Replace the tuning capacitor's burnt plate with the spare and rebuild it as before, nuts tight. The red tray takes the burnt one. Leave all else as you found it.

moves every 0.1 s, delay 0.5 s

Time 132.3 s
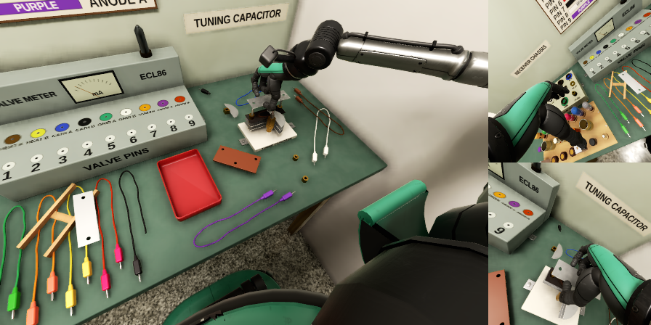C555 R520589363488599493454500589019t517522607i517570607m506544566r490542559l478541553e610530300 L389547243499600500546500411096t515512623i521394624m504394625r487393622l472396602e418517141 E472547

R515501479500482500500
R515503478500481500500
R515504478499481500500
R515505479499481500500
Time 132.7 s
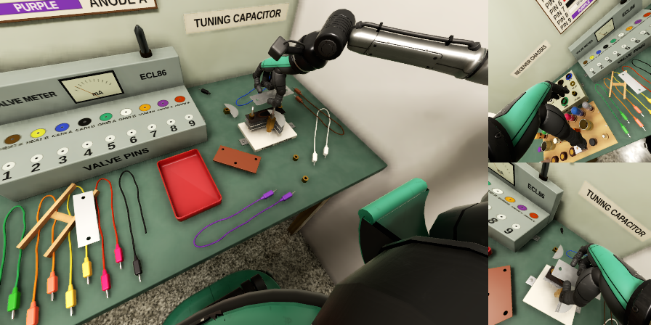C555 R522584360489599492446500584019t517522607i517570607m506544566r490542559l478541553e612530297 L389547243499600500546500411096t515512623i521394624m504394625r487393622l472396602e418517141 E472547

R515506479500481500500e507508482
R515507478500480500500
R515508478500480500500
R515510478499481500500
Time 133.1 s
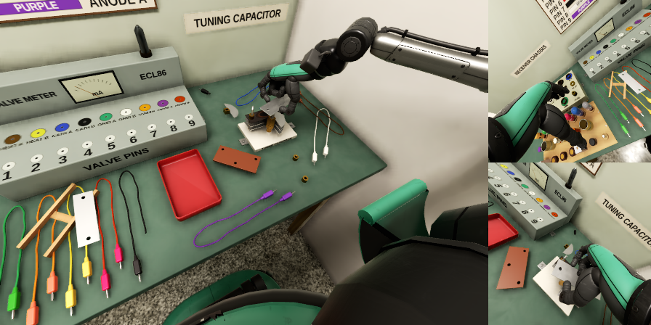C555 R528585352491599490426500568019t517522607i517570607m506544566r490542559l478541553e617532290 L389547243499600500546500411096t515512623i521394624m504394625r487393622l472396602e418517141 E472547

R515511478499481500500
R515511478500481500500
R515513479500480500500
R515515478500481500500e502505490
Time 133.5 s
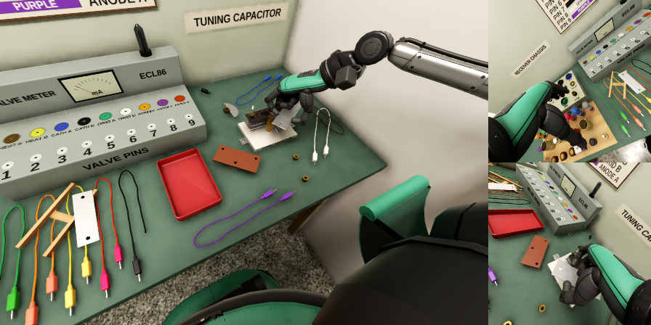C555 R534587343494599488411500546019t517522607i517570607m506544566r490542559l478541553e621535282 L389547243499600500546500411096t515512623i521394624m504394625r487393622l472396602e418517141 E472547

R515517478500481500500e502507491
R515519478500481500500
R515525479499481499500
R513528482499484499500
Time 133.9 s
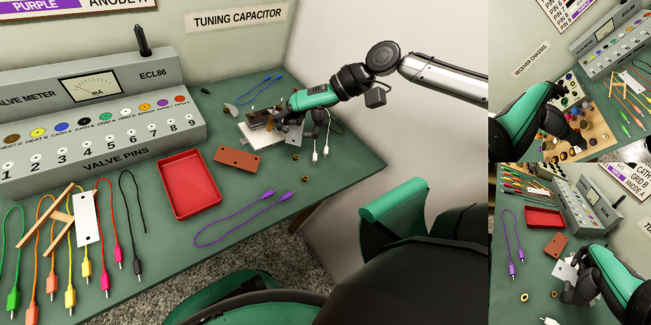C555 R540591334497599487402500521019t517522607i517570607m506544566r490542559l478541553e623536277 L389547243499600500546500411096t515512623i521394624m504394625r487393622l472396602e418517141 E472547

R509531486500488500500
R505528492500493500500
R502521497
R501513500500499500500
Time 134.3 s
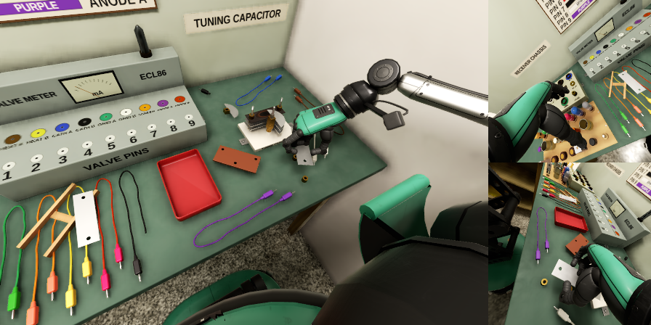C555 R546599325500599487400499494019t517522607i517570607m506544566r490542559l478541553e623538274 L389547243499600500546500411096t515512623i521394624m504394625r487393622l472396602e418517141 E472547

hold
hold
hold
R500500500t500502499i500498500
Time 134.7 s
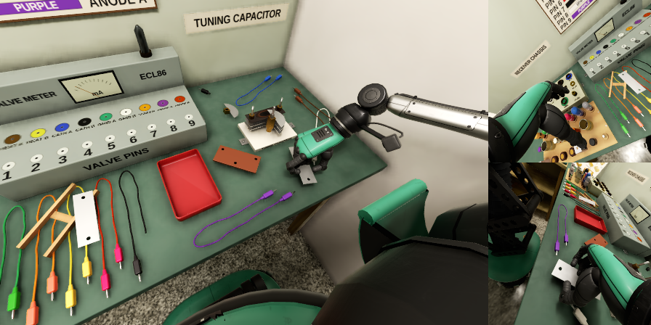C555 R550610320502599486402499479019t517522607i517570607m506544566r490542559l478541553e623538274 L389547243499600500546500411096t515512623i521394624m504394625r487393622l472396602e418517141 E472547

R499501500t500501500i500499500
R499500500t500499500i500501500
R500499500t500498500i500502500
Rt500497500i500503500
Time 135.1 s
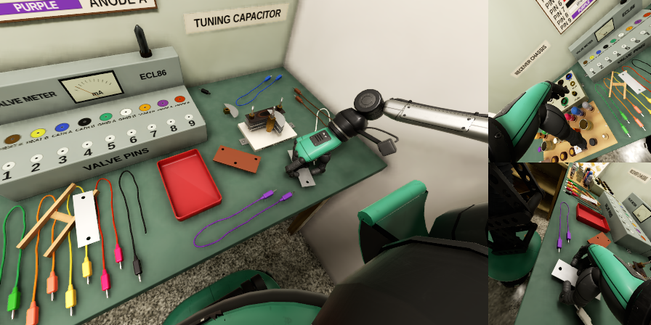C555 R550613320502599486402499479019t517522607i517570607m506544566r490542559l478541553e623537276 L389547243499600500546500411096t515512623i521394624m504394625r487393622l472396602e418517141 E472547

Rt499496500i499505500m500500501r500500501l500500501
Rt499496500i499505500m500500504r500500502l500498503
Rm500500506l500499504
Rt500499500m500500506r500500502l501499504
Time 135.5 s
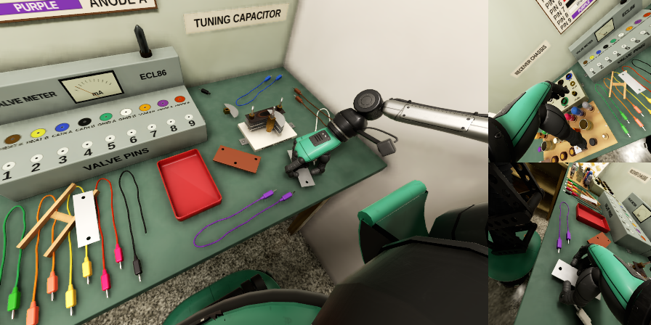C555 R550613320502599486402499479020t517522607i517570608m506544566r490542559l478541553e623537276 L389547243499600500546500411096t515512623i521394624m504394625r487393622l472396602e418517141 E472547

R500498500r500500502l501499503
R500494500m500500502r500500502l500500502
R500490500m500500501r500500502l500500501
R500487500r500500502
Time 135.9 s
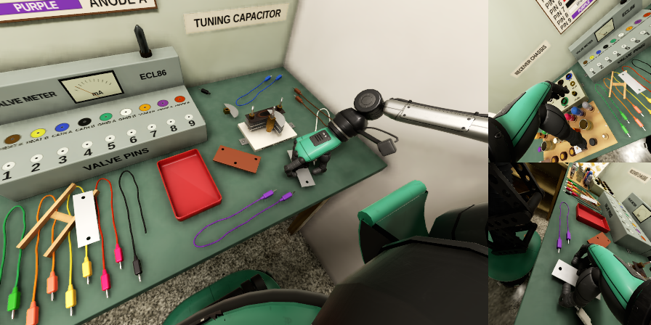C555 R550613320502599486402499479027t516517607i516576608m506544569r490542561l478540555e623537276 L389547243499600500546500411096t515512623i521394624m504394625r487393622l472396602e418517141 E472547

R500487500l501500501
R500490500r500499501
R500494499r500499501
hold
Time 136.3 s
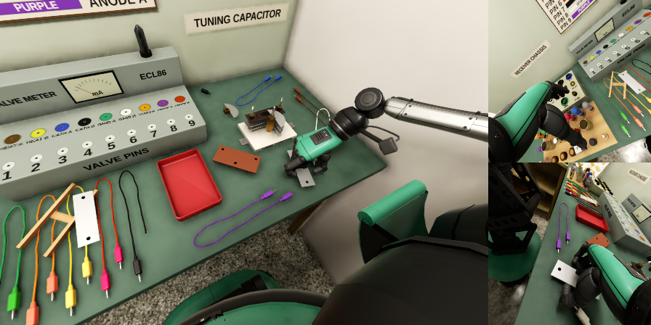C555 R550611320502599486402499479028t516517607i516576608m506544573r490542563l478539559e623537275 L389547243499600500546500411096t515512623i521394624m504394625r487393622l472396602e418517141 E472547

Rr500499501
hold
hold
hold
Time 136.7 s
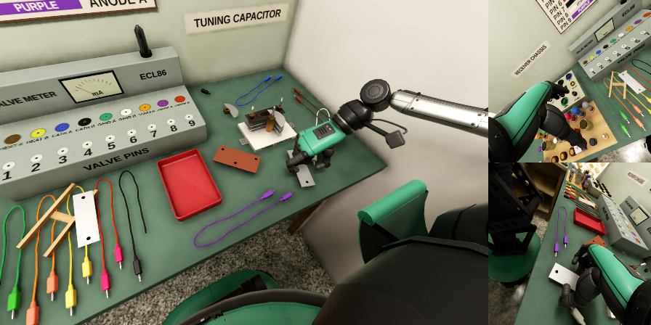C555 R550607320502599486402499479028t516517607i516576608m506544574r490541565l479539560e623537274 L389547243499600500546500411096t515512623i521394624m504394625r487393622l472396602e418517141 E472547

hold
Rt501499503i500503505m500500504
Rt502492512i501512514m499503522
Rt501481516i503522516m498525543
Rt498475512i505523510m500549544
Rt499481505i505512504m501558528
Rt498489500i505506500m502537508
Rm501519500
